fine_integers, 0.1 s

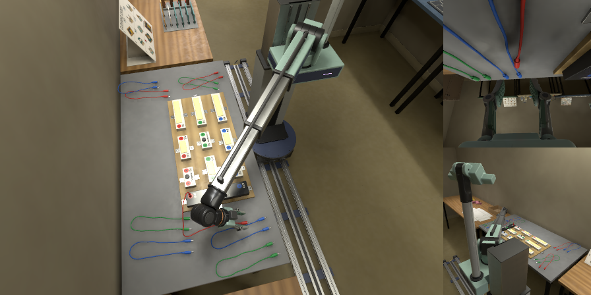R 794 -515 63, 5 69 -72, -100 7 0, 49. Base. Camera 1033 -663 1096, -50 12 -86, 22 98 0
79400,-51483,6319,-16998,18272,6861,4876,0,0,0

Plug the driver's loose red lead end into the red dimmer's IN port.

79381,-51495,5990,-16960,18305,6836,4876,1,0,0
